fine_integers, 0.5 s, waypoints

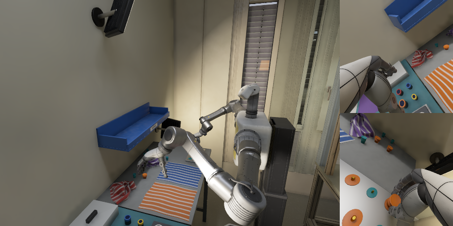R 467 -406 47, 0 0 -100, 100 0 0, 23, tips 15 32 134, 25 72 135, 6 71 135, -11 66 131. L 488 465 316, 0 0 -100, -100 0 0, 104, tips 9 10 133, 25 -112 135, 7 -113 135, -11 -113 131. Base. Camera 159 1179 831, 31 -91 -28, -95 -32 -1
46733,-40564,4657,-22179,-22245,-5,2335,1546,3154,13382,2537,7159,13534,576,7057,13509,-1110,6578,13142,48802,46477,31553,22200,-22199,-6,10370,877,988,13310,2492,-11248,13484,652,-11253,13532,-1136,-11316,13131,0,0,0

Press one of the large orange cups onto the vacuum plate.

46713,-40512,3717,-22169,-22237,14,829,1849,6169,12179,2264,5321,12916,681,6055,13205,-1112,6572,13144,48861,46493,31513,22201,-22208,-10,10370,877,988,13310,2492,-11248,13484,652,-11253,13532,-1136,-11316,13132,11,10,2
